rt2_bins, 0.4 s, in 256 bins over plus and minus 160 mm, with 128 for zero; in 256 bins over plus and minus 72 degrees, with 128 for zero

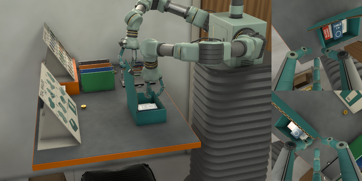R 543 -137 230, 19 19 -96, 22 -96 -15, 30, tips 0 -23 146, 20 12 147, -20 11 147. L 496 154 192, -8 -20 -98, 18 -97 19, 30, tips 0 23 146, 20 -11 147, -20 -11 147. Base. Camera 901 1633 887, -20 -89 -40, -97 23 -3

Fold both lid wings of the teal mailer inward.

0 139 119 135 125 122 187 201 128 128 128 128 128 128 128 128 128 157 115 152 127 104 53 200 128 128 128 128 128 128 128 128 128 128 128 128
